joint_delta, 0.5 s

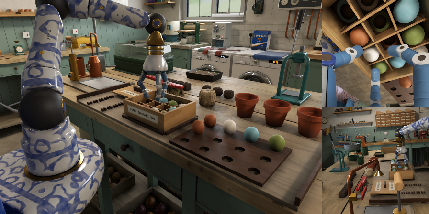R joints -41 38 -85 107 33 76 24, 414 -143 114, -11 -2 -99, 22 -98 0, 48, tips 0 -32 146, 28 16 146, -27 16 146. Torso joints 484. Base. Camera -300 -538 386, 83 43 -36, 46 -89 -2

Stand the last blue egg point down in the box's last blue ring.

R815555572380588545507510t500496500i504502500m496502500 B500500500
